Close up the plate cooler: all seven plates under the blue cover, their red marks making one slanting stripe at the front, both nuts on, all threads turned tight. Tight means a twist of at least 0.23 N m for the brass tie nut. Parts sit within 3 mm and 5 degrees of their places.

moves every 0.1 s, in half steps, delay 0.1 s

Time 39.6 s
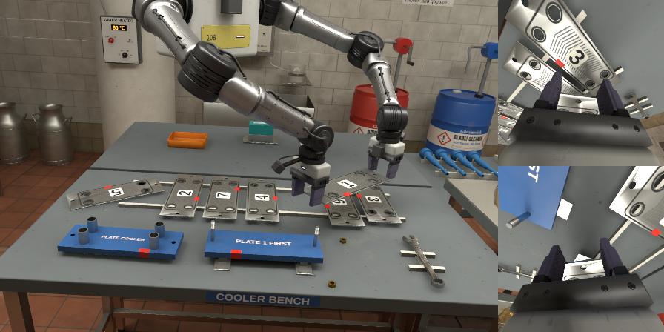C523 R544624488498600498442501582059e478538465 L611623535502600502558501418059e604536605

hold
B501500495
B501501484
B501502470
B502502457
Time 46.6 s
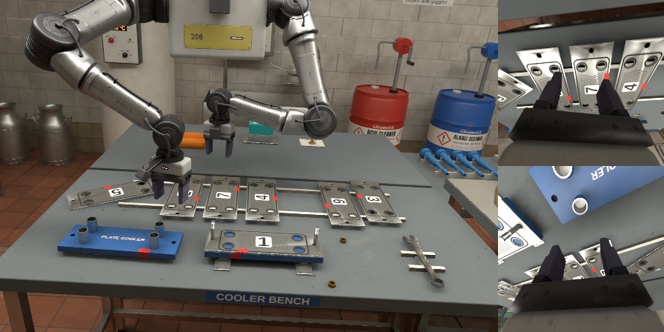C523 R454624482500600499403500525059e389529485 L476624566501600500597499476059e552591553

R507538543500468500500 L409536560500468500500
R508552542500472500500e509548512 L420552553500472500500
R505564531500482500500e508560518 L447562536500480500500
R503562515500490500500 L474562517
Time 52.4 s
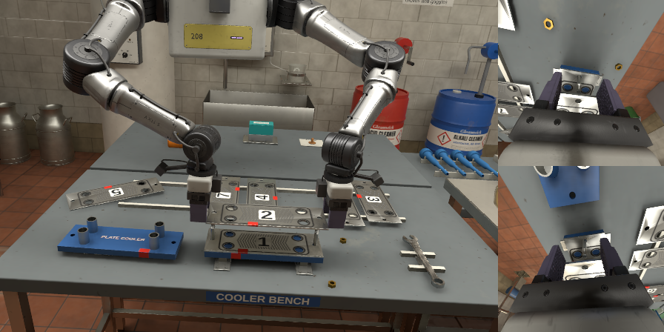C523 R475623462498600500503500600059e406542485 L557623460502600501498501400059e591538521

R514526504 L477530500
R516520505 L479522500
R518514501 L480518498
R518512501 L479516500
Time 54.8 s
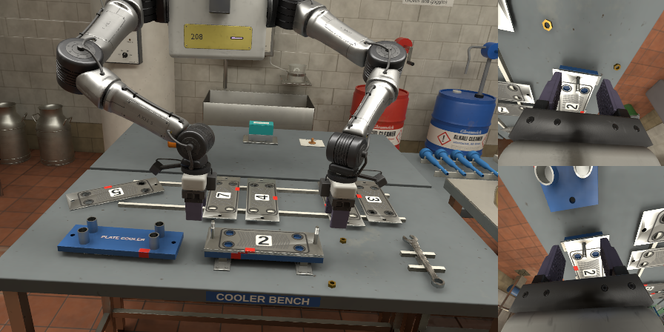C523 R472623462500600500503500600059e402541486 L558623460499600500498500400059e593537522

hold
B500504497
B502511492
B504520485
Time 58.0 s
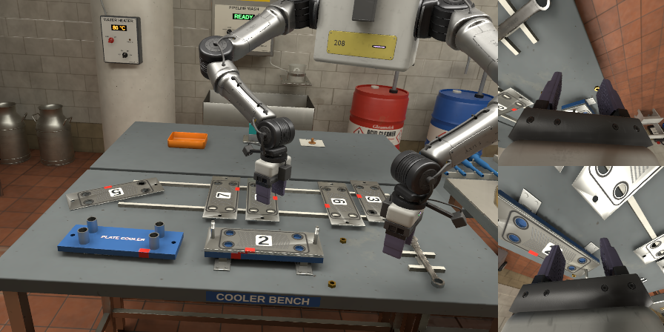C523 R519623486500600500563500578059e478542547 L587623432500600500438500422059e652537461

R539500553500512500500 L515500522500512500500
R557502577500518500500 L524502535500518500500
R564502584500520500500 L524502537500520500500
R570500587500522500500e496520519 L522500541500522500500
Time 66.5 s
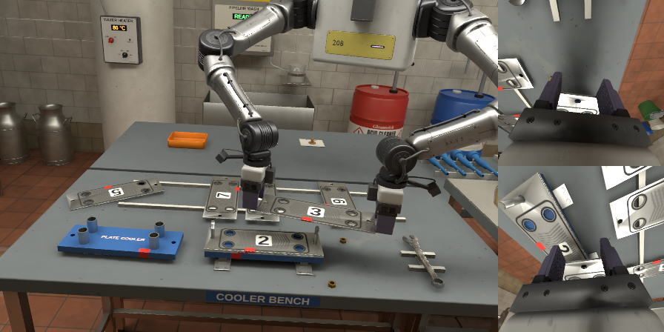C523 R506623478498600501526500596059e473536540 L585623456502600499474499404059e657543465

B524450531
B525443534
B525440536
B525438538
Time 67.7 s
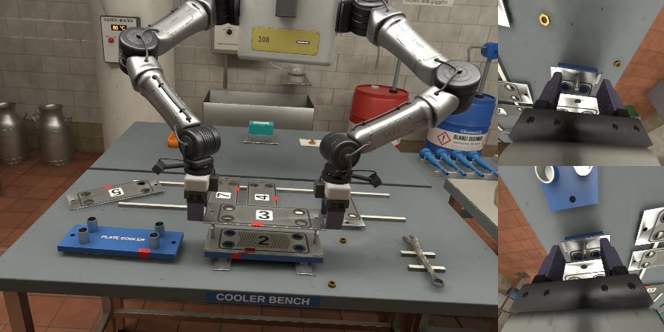C523 R473623462498600500503500600059e429536516 L555623459502600499497499400059e624543485

hold
hold
hold
hold
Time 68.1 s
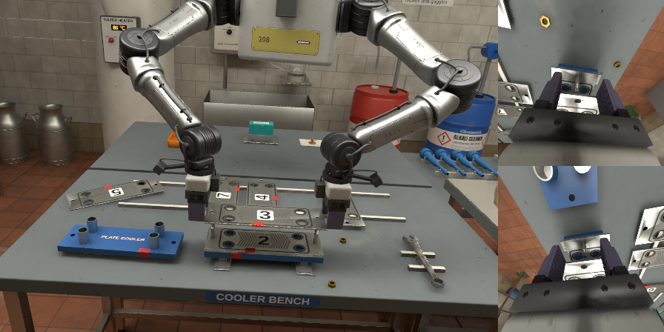C523 R473623462498600500503500600059e429536516 L555623459502600499497499400059e624543485

hold
R522512501 L485508503
R524526502 L485520505
R524530502 L485524505
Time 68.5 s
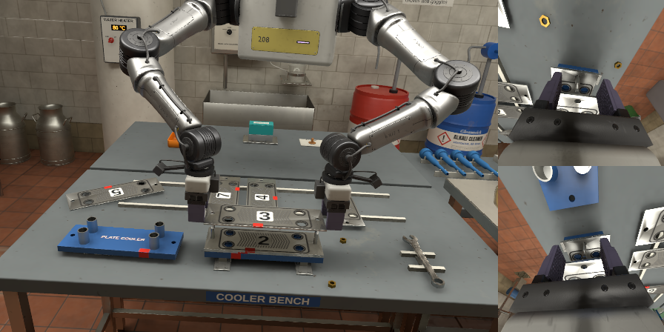C523 R474625462498600500503500600059e430538517 L556626459502600499497500400059e624544485

R522522501 L485520503
R522518499 L481516501
R521516500 L483512502
R521510500 L483506502
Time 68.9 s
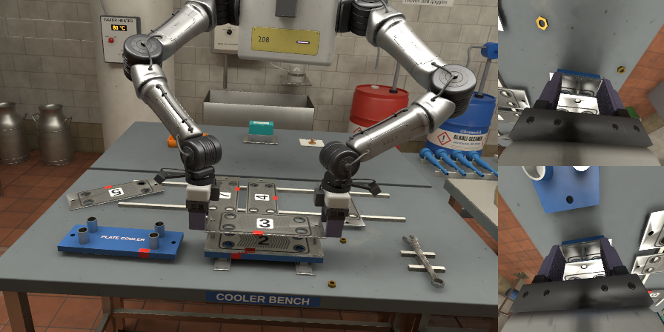C523 R474630462498600500503500600059e432541517 L556630460502600499497500400059e623546486

hold
hold
hold
R521524500 L482522503
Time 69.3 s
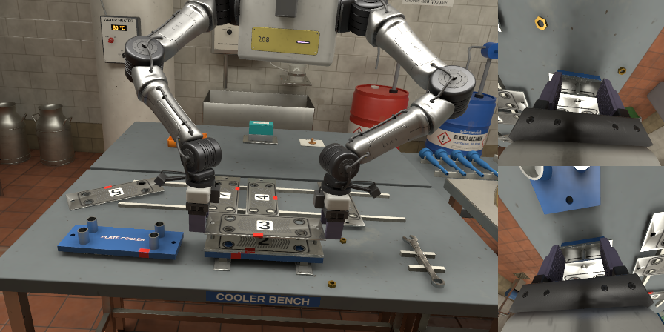C523 R474631462498600500503500600059e432541517 L556631460502600499497499400059e623546486

R521548500 L483546502
R520552502 L484550504
R516536500499500495500 L487534502
R504518498 L498514499
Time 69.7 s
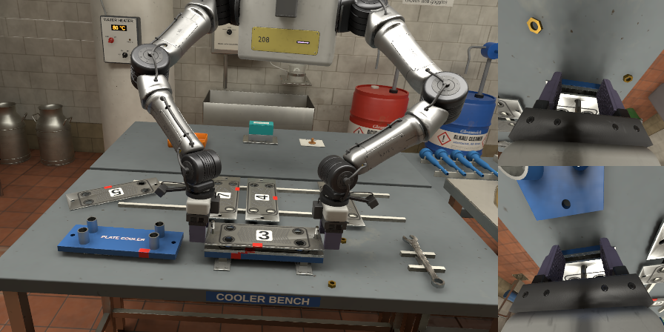C523 R474640462498600500503500600059e436547518 L556640460502600500497500400059e620551487

R493498500499500495500 L509496501
R490462501e469470501 L512460500
R488430500500498500500 L510430506500496500500
R496420500500488500500 L503420534500486500500e540460498
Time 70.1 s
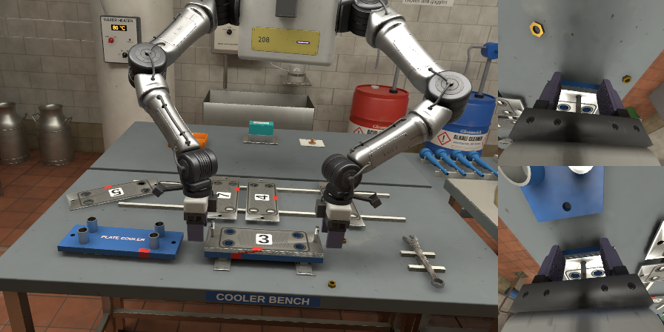C523 R472633462500600500502500600059e431543518 L558633460500600500498500400059e624548487

R501434503500476500500 L504434572502476501500
R505458507501468498500 L501458605503468499500
R508478507500464500500 L497478616503464499500
R511490504500462500500 L489492618500462500500
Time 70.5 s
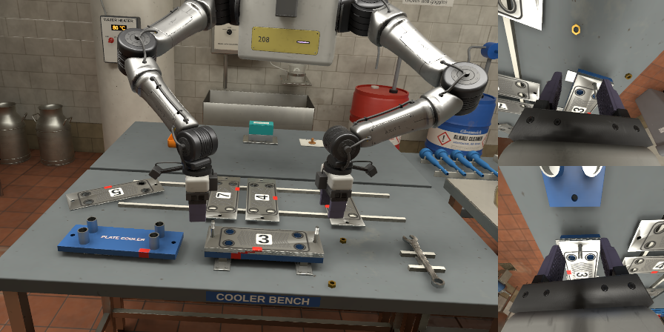C523 R473623463501600500482500598059e427536518 L557623478500600500518500402059e632545490

R517498507500462500500 L489498618500462500500
R521500508500462500500 L484502618502460501500e499538522
R524500510500460500500 L480502618502460501500
R529500510500460500500 L474500617500460500500
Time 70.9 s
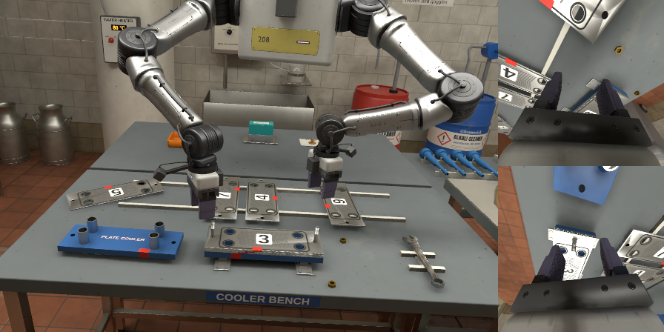C523 R477623465501600500455501590059e428536517 L554622503500600500545500411059e633553495

R531500514502460501500e516492488 L472500616500460500500
R535500516500462500500e517492487 L467500615502460501500
R540498514500460500500 L465500612503460499500
R543500521500460500500 L459500610501460498500
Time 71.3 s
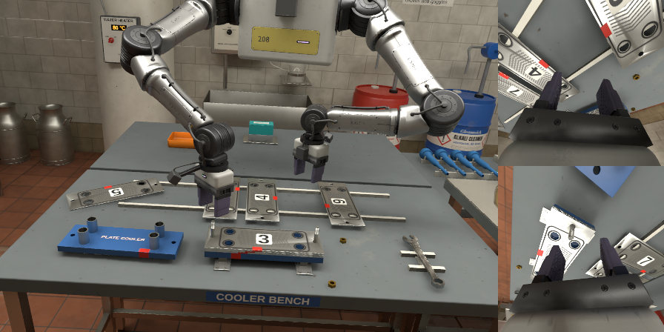C523 R484623468500600500432500573059e432535514 L548622526500600500568500427059e626567503

R546500525500460500500 L455502608500458500500
R549502527500460500500 L453502604500458500500e438574559
R553502529500458500500 L452502602500458500500e434570566
R556504535500458500500 L448504597500460500500e433566572
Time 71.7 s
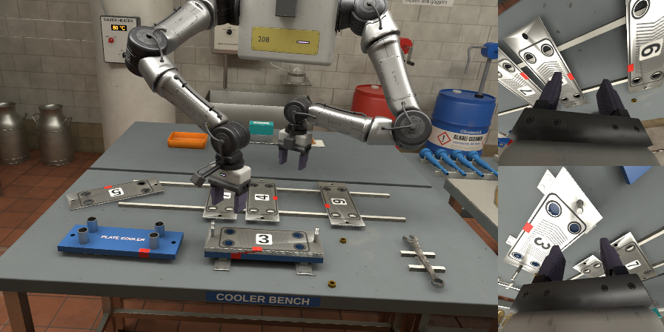C523 R495623473500600500414500550059e436535512 L538623548500600500587500450059e613583515

R557506541500460500500 L445508593500460500500e435562580
R560514544500460500500 L443514589502460501500e436554585
R562522545500460500500 L443520585500458500500e441546588
R562536548500460500500 L443536578500460500500e447536587
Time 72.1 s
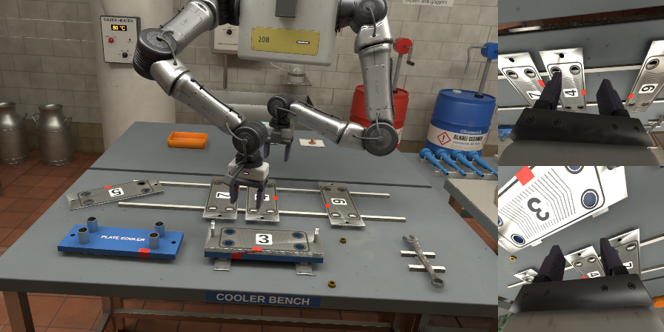C523 R507626482500600500403500523059e443537510 L527625566500600500597500478059e599594532

R559550550500462500500 L448550569500464500500e457528581
R541562538500474500500 L464562546500474500500e477516556
R521564519500488500500 L481562524501486503500e492508530
R507544504500496500500 L493544505e501502510
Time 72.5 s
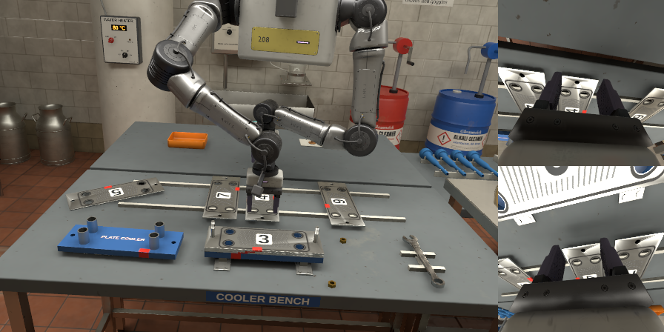C523 R515637490500600500400500504059e452545510 L519637577500600500600500497059e593598545

R503522499 L497522501e501500503
L499506502500500500500
hold
L501500498
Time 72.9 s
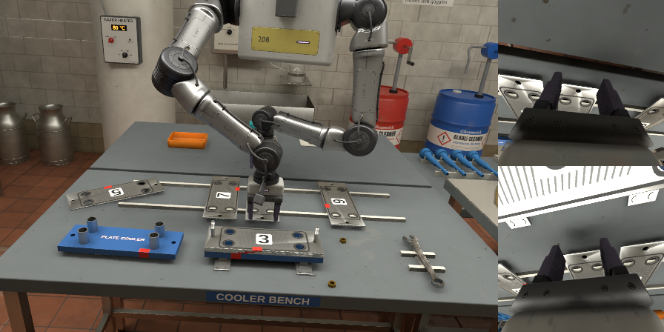C523 R516640489500600500400500503059e453547511 L518640577500600500600500497059e593598545

hold
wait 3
L502500501
hold
hold
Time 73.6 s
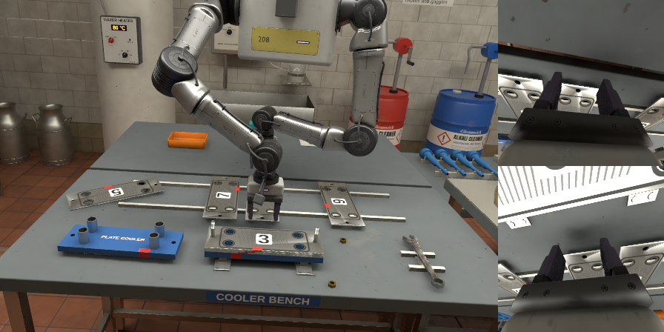C523 R516640489500600500400500503059e453547511 L518640577500600500600500497059e594598545

hold
R500520504 L499520497
R500538507 L500538496
R502546508 L502546497
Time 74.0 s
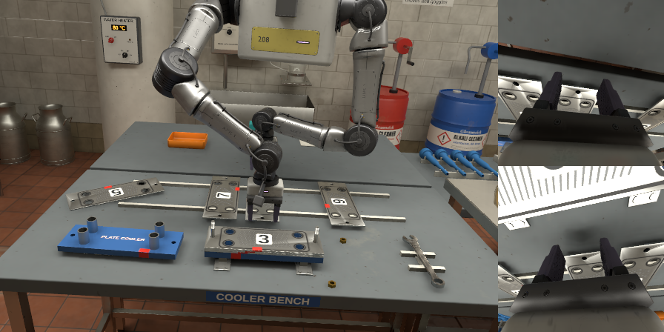C523 R516644490500600500400500503059e454549512 L518644577500600500600500497059e594598545

R502538504 L502538497
R499524509498500499500 L500524488
R500510516 L499510481
R501502522 L499502478
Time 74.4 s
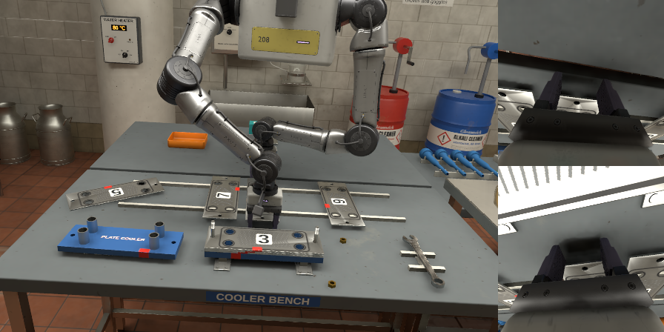C523 R516649492500600500400500503059e455553514 L519649575500600500600500497059e595598545

R502496520 L500496479e499496481
R501478522 L499476481498500499500
R502454520e482468487 L499452478
R501424519e474448480 L498422476496500500500
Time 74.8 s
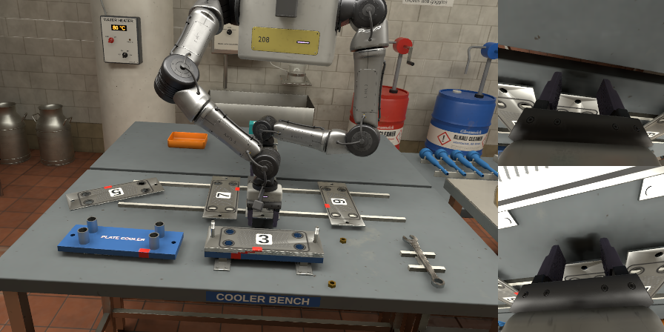C523 R516644493500600497400500504059e452550512 L519644575500600502600500496059e595598543

R497404512505504499500 L504402470496504500500
R480412495507518500500 L521408448495516501500
R460434477507530500500 L537430424495530501500e527476423
R453458466506538497500 L548456405493538500500e539464405
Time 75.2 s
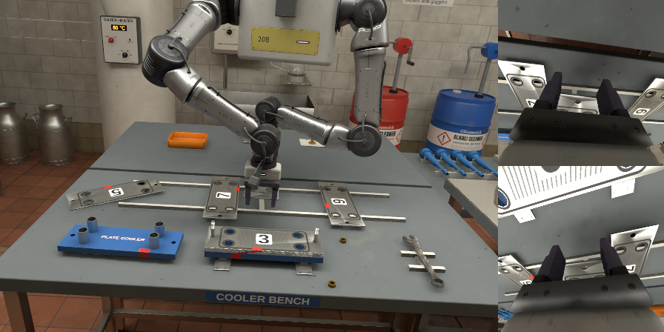C523 R511627488499600497401499515059e445538510 L523627569500600503599500485059e597595536

R450474466506540497500 L548472398493538500500e549456404
R453488473506540497500 L546484397495540501500e556448408
R457494475506542497500 L545490392494540503500e560442410
R459496476505542496500 L542492385494540503500
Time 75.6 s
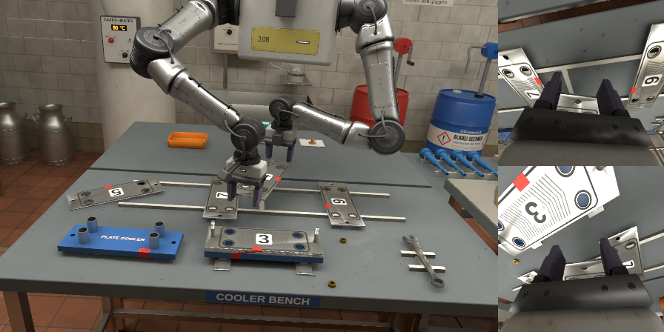C523 R499623478499600498410500543059e437535512 L534624552501600503590500457059e608586518

R462500478505540496500 L537492385494540503500
R466502483505540496500 L534494383495538504500
R471502486505540496500 L533496380495540504500
R475502488505542496500 L529496375495540504500
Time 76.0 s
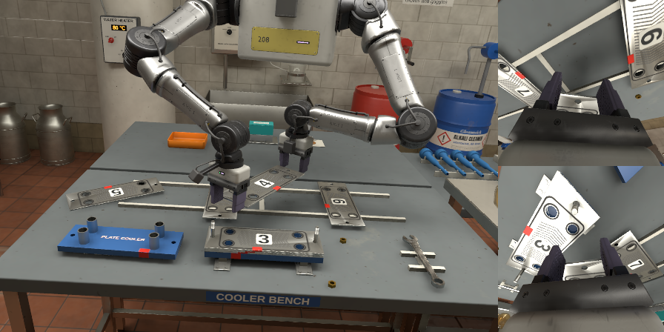C523 R489623471498600498426500567059e432536514 L544623532502600503574501433059e620572505

R477500489505542496500 L524496375495540504500e540426447
R483500490505540496500 L518496374494540506500e532428454
R487500490503540495500 L516494373494540506500e526432460
R491500492503540495500 L512494373494540506500
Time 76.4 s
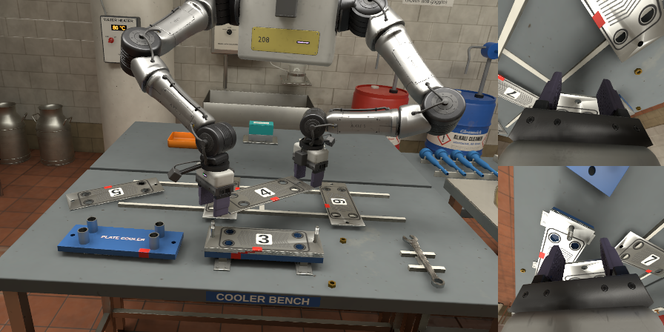C523 R480623466498600498448501586060e430536516 L551623509502600503551501414059e628558496

R494500494503540495500e500504500 L507494372495540504500
R499500495503540495500e504504498 L501494371495540504500
R504500493503540495500 L497494371494540506500
R508500493504540493500 L493494373496540507500
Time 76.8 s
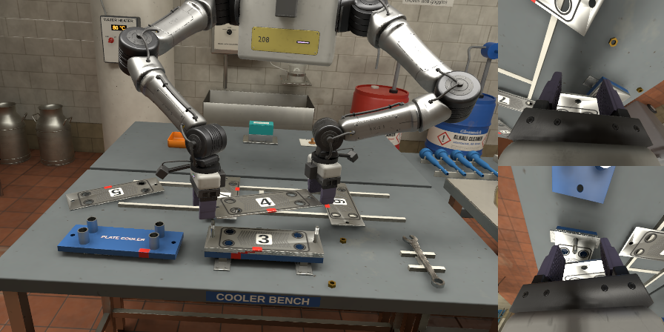C523 R475623464498600498475501597060e429536517 L555624484502600502525501403059e630548491

R512498495504538493500 L489494380496538507500
R515496495501534494500 L484492396497532505500
R519496495500526496500 L481494417497526505500
R520498498500516496500 L481496449497516505500
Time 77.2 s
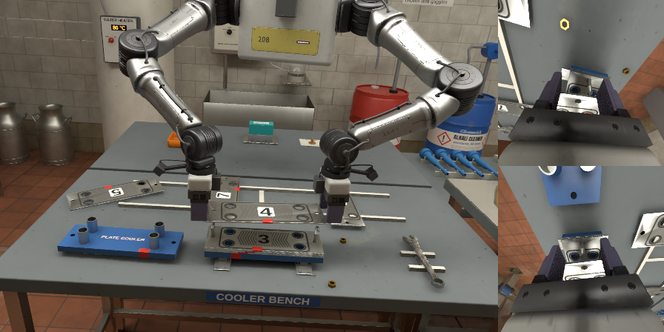C523 R474623462498600499499501600059e429538517 L556623463502600502501502400059e626544486

R522498499501508494500 L481496477
L481494493497502505500
hold
hold
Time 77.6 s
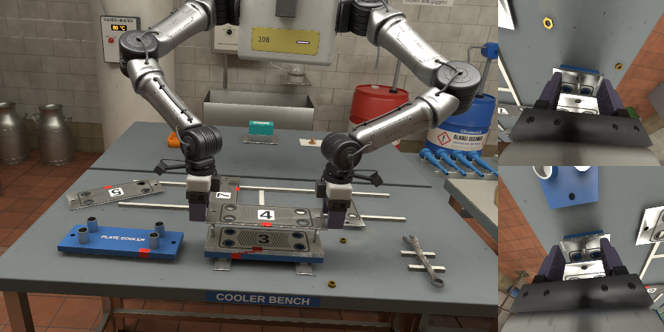C523 R474623462498600499503501600059e429538517 L556623460503600501497501400059e625544485

hold
R521512500 L481510501
R522526501 L481522501
R521528503501500494500 L482526503
R521522503 L482520503
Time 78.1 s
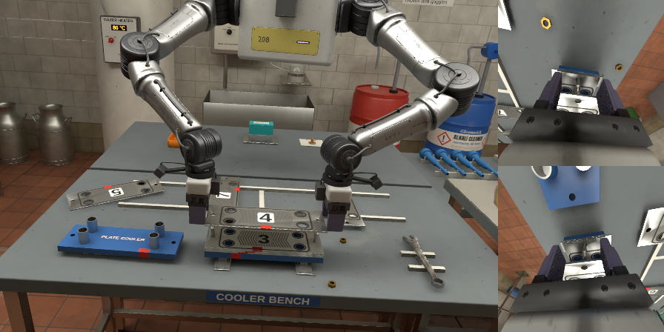C523 R474627462498600499503501600059e430541518 L556626460503600501497501400059e624546486

R522516499 L481516501e486506496
R522516499 L481514501
hold
R522502501 L481500501
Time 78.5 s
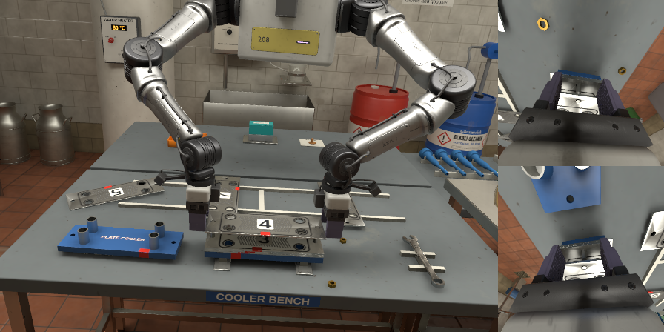C523 R474631462498600499503501600059e432543518 L556630460503600501497501400059e622546486

hold
hold
R521522500e519510495 L480522502
R521544500 L482544503
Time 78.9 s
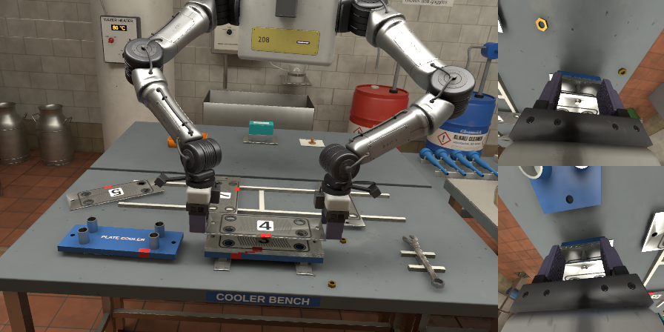C523 R474632462498600499503501600059e432543518 L556632459502600500497501400059e622547486

R518546501 L485546503
R513530501 L490528501
R503510499 L500510500
R491492499 L510490499
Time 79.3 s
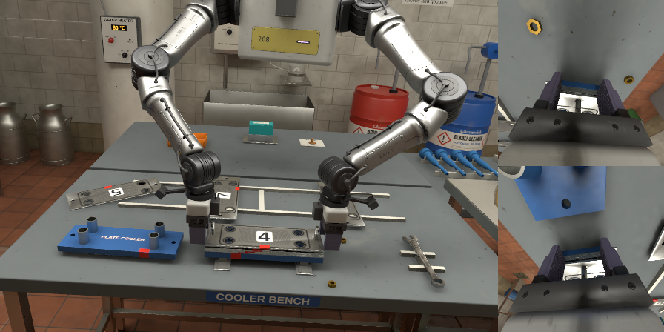C523 R474639462500600500503500600059e436548518 L556639460501600500497500400059e620551487

R489458503 L514456499499500502500
R492424509500506500500 L512424495500504500500
R505420535500518500500 L505422484500516500500
R513442565500530500500e442460520 L505442475500530500500
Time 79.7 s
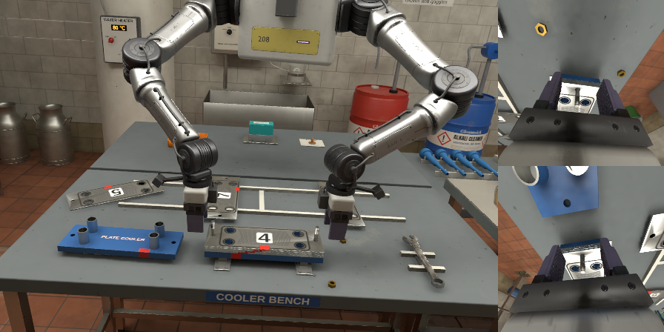C523 R473627465500600499508501600059e427541520 L558627458500600500492500400059e626544486

R521470587500538500500 L506470474500538500500
R526484590500540500500 L501486470500540500500
R534496589501542498500 L497496470498542499500
R537500587501542498500 L491500472500542500500
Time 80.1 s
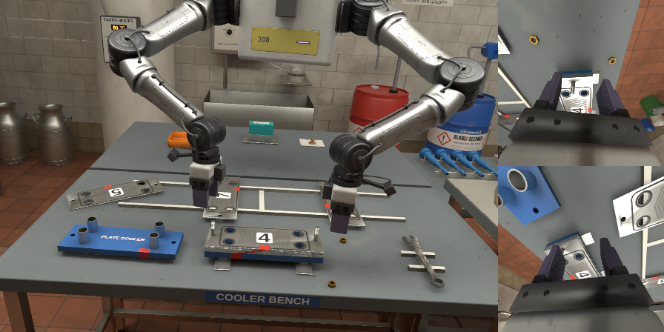C523 R478623483500600499535501594059e419539525 L559622452500600499465499406059e625541484

R541500584502542501500 L489502475500540500500
R545500582502540501500e499522513 L486500473498540499500e474490485
R547500578500540500500e506526510 L481500477498540499500
R550500578500540500500 L477500480500540500500
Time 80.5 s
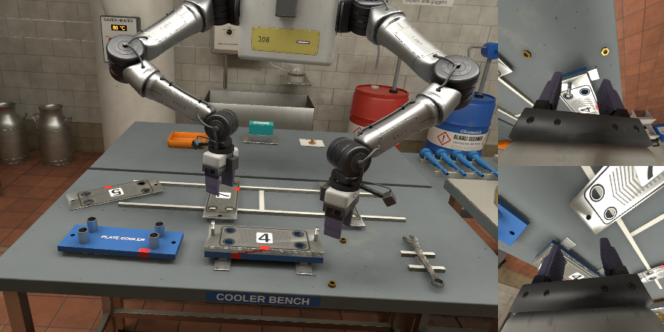C523 R487623500500600499561501580059e418544528 L556623447501600499439499421059e620539482

R556500574502542501500 L472500484500540500500
R560500572502542501500 L471500486497542501500
R563500567500542500500 L467500490499542502500
R562500564500540500500 L465502493500540500500
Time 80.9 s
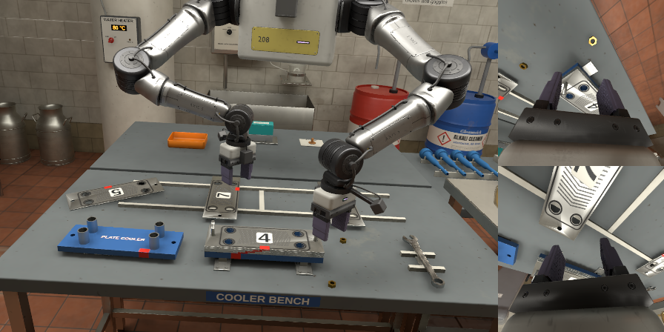C523 R499622515499600499581501558059e423553530 L550623444500600498419499442059e614539480

R567500560500540500500e547548502 L460500497500540500500
R569500556502540501500 L461500500498540499500
R572500551502542501500 L459500504499540502500
R573500550500542500500 L457500507499540502500
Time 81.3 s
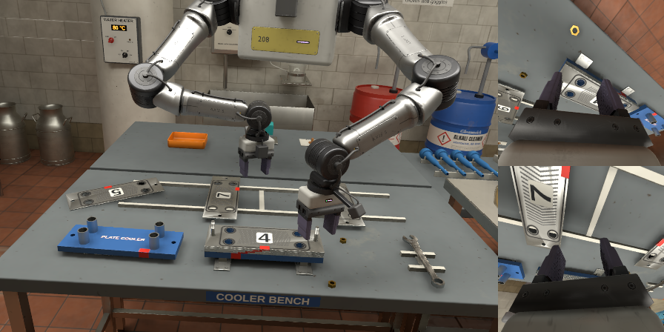C523 R513622526498600500595502532059e433564531 L541623444499600498405498468059e607540478

R573498545500540500500 L455500513500540500500
R575498539500540500500 L453500517500540500500
R576500533500540500500e575544511 L453500521499540502500
R574500532500540500500 L454500524499540502500
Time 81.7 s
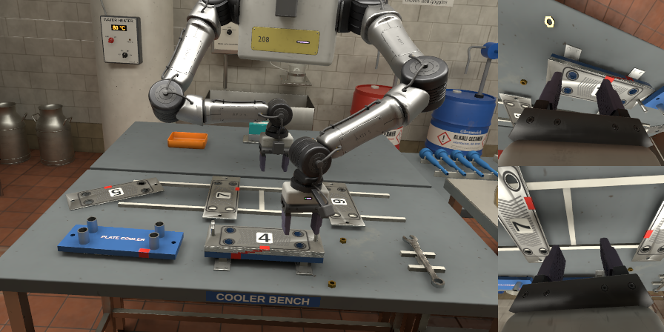C523 R528622535498600500600502504059e448574534 L532623447498600498400498496059e600541477

R567500523500536500500 L459500527500536500500e471494495
R554500518502530501500 L465500524500528500500
R530500508500516500500 L478500515500516500500
R511498504500506500500 L493500505500506500500
